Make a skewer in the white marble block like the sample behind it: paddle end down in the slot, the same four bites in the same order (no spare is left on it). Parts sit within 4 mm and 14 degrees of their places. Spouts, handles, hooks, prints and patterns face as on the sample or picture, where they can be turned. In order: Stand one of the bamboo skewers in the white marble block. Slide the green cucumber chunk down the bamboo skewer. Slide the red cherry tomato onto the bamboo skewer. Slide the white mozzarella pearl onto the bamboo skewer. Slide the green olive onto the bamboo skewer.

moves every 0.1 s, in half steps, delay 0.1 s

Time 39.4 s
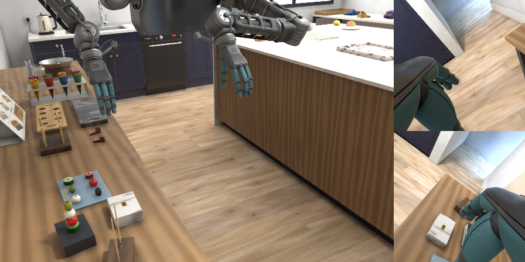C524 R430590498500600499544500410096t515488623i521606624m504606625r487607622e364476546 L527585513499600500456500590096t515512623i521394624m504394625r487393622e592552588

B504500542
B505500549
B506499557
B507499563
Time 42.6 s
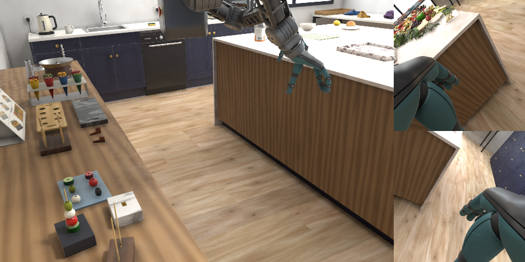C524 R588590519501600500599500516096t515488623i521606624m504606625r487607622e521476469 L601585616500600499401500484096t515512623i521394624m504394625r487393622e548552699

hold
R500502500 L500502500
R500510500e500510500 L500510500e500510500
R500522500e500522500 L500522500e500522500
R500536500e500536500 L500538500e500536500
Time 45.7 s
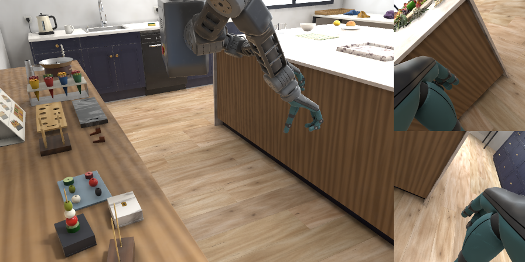C524 R588625519501600500599500516073t515488623i516605624m506546587r489543591e521511469 L601620616500600499401500484096t515512623i521394624m504394625r487393622e548587699

hold
Rm500499495r500500492
Rr500501495
Rt500502501i500496501
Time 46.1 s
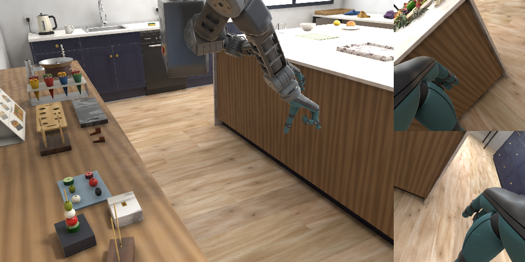C524 R588625519501600500599499516072t515488623i515605624m506544575r490540567e521511469 L601620616500600499401500484096t515512623i521394624m504394625r487393622e548587699

R491500493501498502500t500512502i500483499
R482502485503496505500t500512501i500483497
R464502468507490512500t500513501i500486493
R449504453513484518500t500508500i501487484
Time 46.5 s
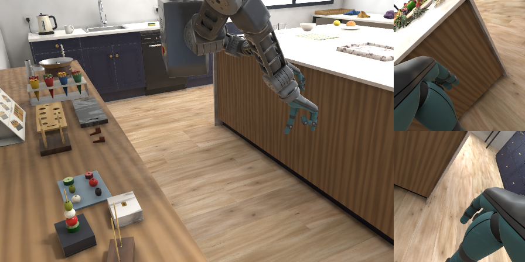C524 R584625516497600502598503520051t515499626i515587621m506543575r490540566e519507470 L601620617500600499401500484096t515512623i521394624m504394625r487393622e548587699

R434504439515480521500i501489487
R421506433517478525500t500500497i501490491
R418506428516476528500t500504494i501491498
R418506428517474529500t501510486i501494499
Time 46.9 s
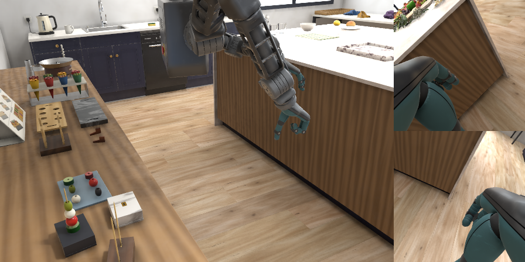C524 R569626504480597511592515535038t516505623i516573608m506543575r490540566e513499476 L601620616500600499401500484096t515512623i521394624m504394625r487393622e548587699

R418506428519474528500t501512484i501494500
R416506429519476528500t500510487e518500503
R416508429516476528500t500509494i500497500
R417508431516474528500t501509498
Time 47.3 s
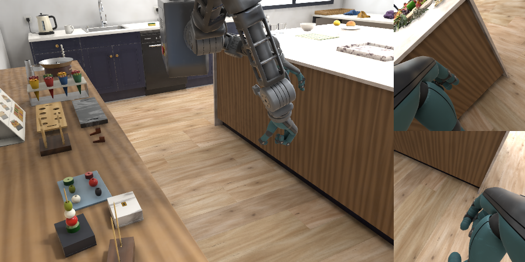C524 R552627489460590517581526553022t516519607i517567608m506543575r490540566e517498477 L601620616500600499401500484096t515512623i521394624m504394625r487393622e548587699

R417508431517474529500t501504499
R417506431517474529500
R417508431516474528500t500503500
R417508431518474527500
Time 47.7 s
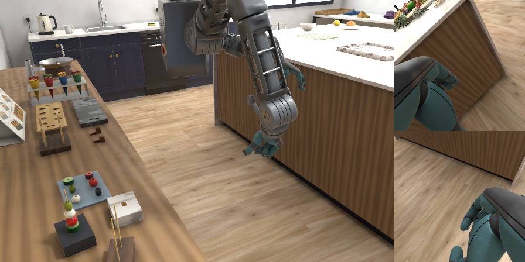C524 R534629475440578518564533569016t517524606i517567608m506543574r490540566e523504474 L601620616500600499401500484096t515512623i521394624m504394625r487393622e548587699

R417508431519476528500t500501500i501498499m500500499
R417508431517476529500i500500499m500501500
R417510431516474528500t500501500i499500500
R417510431516474528500i499501501
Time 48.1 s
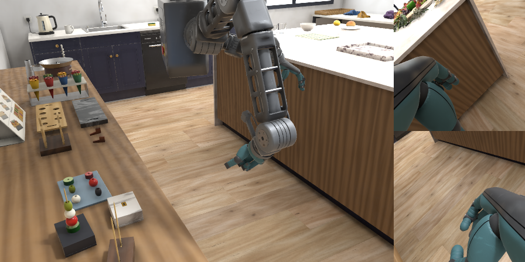C524 R517630461424563516545533583015t517525606i517566607m506544574r490540566e527515468 L601620616500600499401500484096t515512623i521394624m504394625r487393622e548587699

R417510431516474528500
R417508431516474528500
R418510432516474528500m500499500
R418510432516474528500
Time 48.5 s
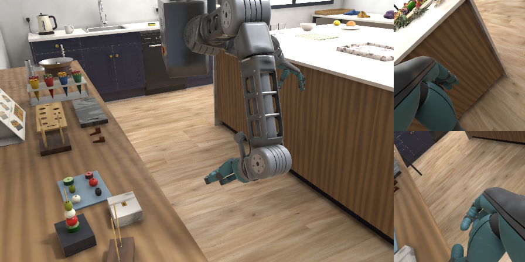C524 R499631447412546508524529593014t517527607i517567608m506544574r490540566e528528463 L601620616500600499401500484096t515512623i521394624m504394625r487393622e548587699

R416510433518474527500
R416510433518474527500
R415512432515474526500
R413512431515474526500
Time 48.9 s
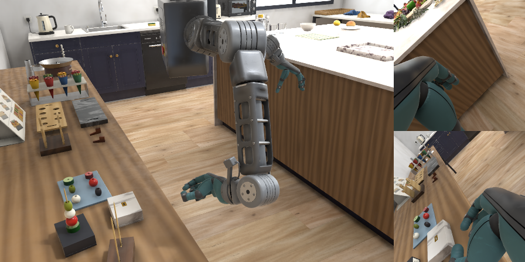C524 R482632433404529497503520598013t517527607i517567608m506543574r490540566e525544460 L601620616500600499401500484096t515512623i521394624m504394625r487393622e548587699

R412518434515474526500
R413524440517474525500
R426530453516476523500
R440532466515478521500
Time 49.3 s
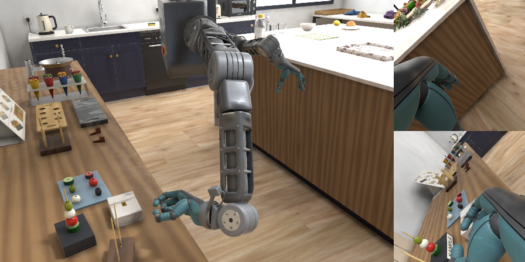C524 R464635421402513484485508599013t517527607i517567608m506543574r490540566e517562459 L601620616500600499401500484096t515512623i521394624m504394625r487393622e548587699

R460530480510482517500
R475524489507486512500
R488514495504490507500
hold
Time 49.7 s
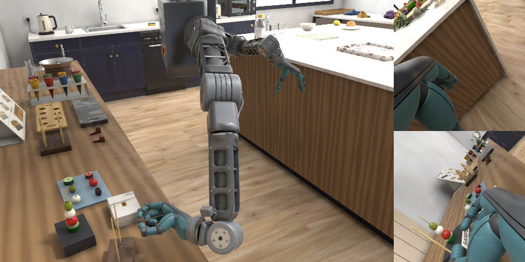C524 R457639418403505475475500597013t517527607i517567608m506543574r490540566e513573461 L601620617500600499401500484096t515512623i521394624m504394625r487393622e548587699

hold
hold
R490502499
R479502496
R465504495
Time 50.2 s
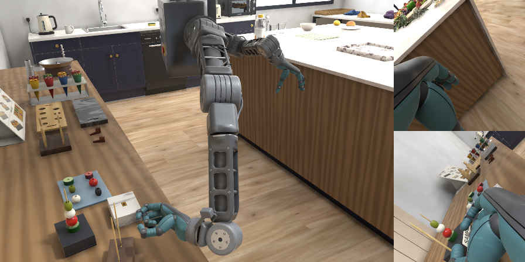C524 R456640418403505474474500597013t517527607i517567608m506543574r490540566e512573461 L601620616500600499401500484096t515512623i521394624m504394625r487393622e548587699

R459504494
R461504493
R467502492
R473500493
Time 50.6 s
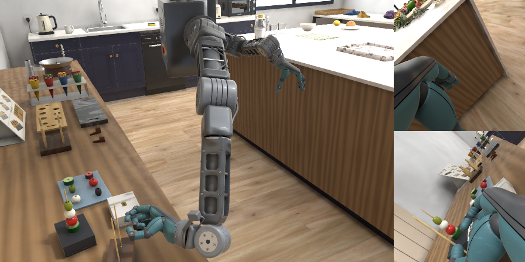C524 R449640416403505475475500597013t517527607i517567608m506543574r490540566e509576462 L601620616500600499401500484096t515512623i521394624m504394625r487393622e548587699

R478500494
hold
R495500499
R500500500
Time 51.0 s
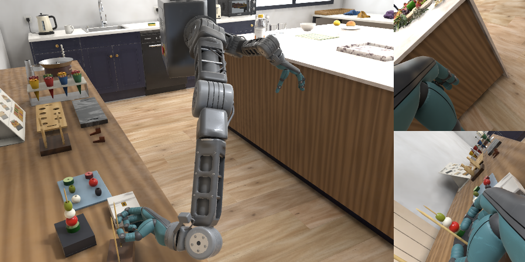C524 R445640415403505474474500597013t517527607i517567608m506543574r490540566e508578463 L601620616500600499401500484096t515512623i521394624m504394625r487393622e548587699

Rt501505500i501494500
hold
hold
Ri501494500
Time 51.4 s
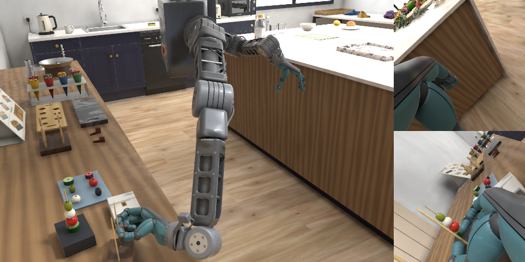C524 R445640415403505474474500597006t518531607i518562608m506543574r490540566e508578463 L601620616500600499401500484096t515512623i521394624m504394625r487393622e548587699

Rt500501500i501494500
Rt500502500i501494500
Rt499503499i500494499
Rt500504499i500494499
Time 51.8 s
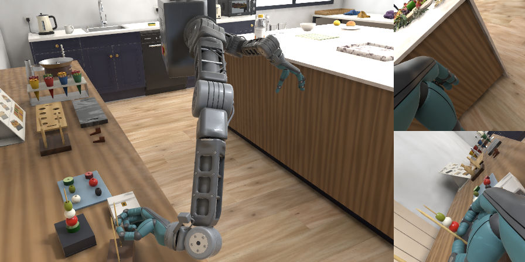C524 R445640415403505474474500597000t518534607i519555608m506543574r490540566e508578463 L601620616500600499401500484096t515512623i521394624m504394625r487393622e548587699

Rt500504500
Rt500503500
Rt500503500i500499500m500501500
Rt500504500
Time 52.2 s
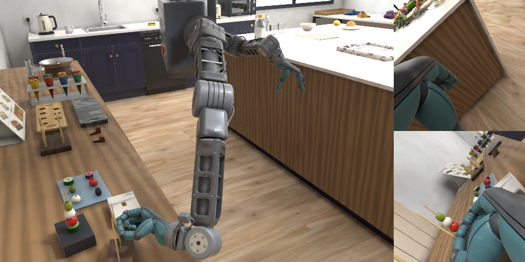C524 R445640415403505474474500597000t518537606i519551608m506543574r490540566e508578463 L601620616500600499401500484096t515512623i521394624m504394625r487393622e548587699

Rt500501499i500498499
Rt500502498i501495497m500500498r500500498
Rm500500497r500500497
Rt500504498m500500497
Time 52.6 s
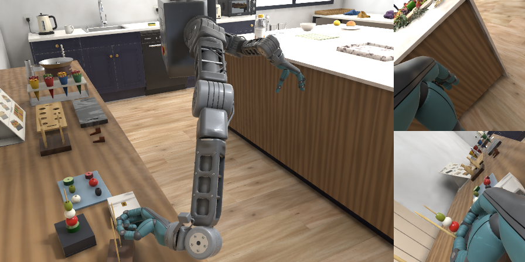C524 R445640415403505474474500597000t518537606i519551608m506543572r490540564e508578463 L601620616500600499401500484096t515512623i521394624m504394625r487393622e548587699

Rm500500497r500500497
Rm500500497r500500497
Rm500500497
R500498500m500500497r500501497
R500486500
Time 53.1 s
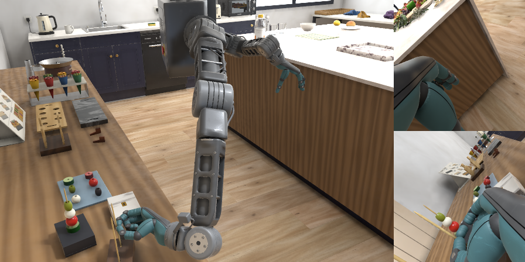C524 R445640415403505474474500597000t518537606i519551608m506544568r490540561e508577463 L601620616500600499401500484096t515512623i521394624m504394625r487393622e548587699

R500474500m500500497r500501498
R499460498500502500500
R498454501m500501498r500501499
R498448501
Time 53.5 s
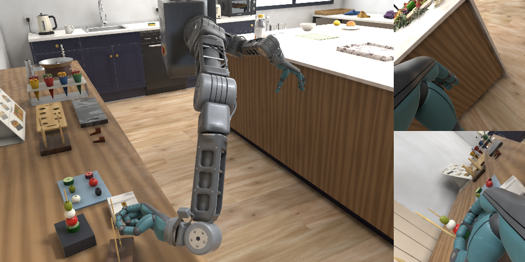C524 R445635415403505475475500597000t518537606i519551608m506544565r490542558e511569460 L601620616500600499401500484096t515512623i521394624m504394625r487393622e548587699

R497446507500500500500
R490458534500494500500
R480474568500486500500
R472492598500480500500
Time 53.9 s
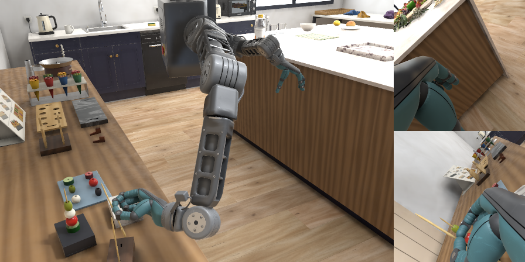C524 R444626419404505472472500596000t517537606i519551608m506545564r490542558e518555459 L601620616500600499401500484096t515512623i521394624m504394625r487393622e548587699

R469502612500478500500
R466508615500476500500
R466510615500476500500
R472514605502478499500
